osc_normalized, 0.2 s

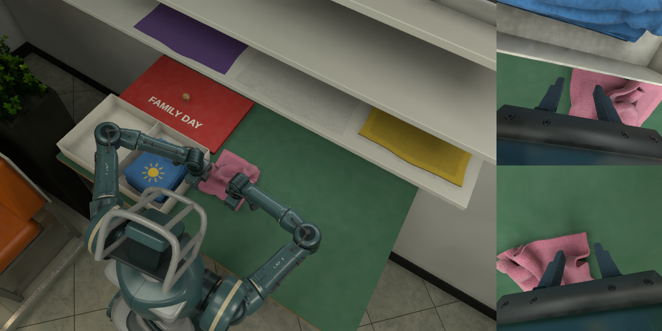R 428 -11 56, 7 8 -99, -100 1 -7, 49. L 424 157 54, 7 -1 -100, 100 -1 7, 49. Base. Camera -97 -305 1420, 44 22 -87, 52 -85 5

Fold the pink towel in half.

[-0.005, 0.003, -0.073, 0.000, 0.000, 0.000, 0.12, -0.004, 0.001, -0.088, 0.000, 0.000, 0.000, 0.10, 0.000, 0.000, 0.000]
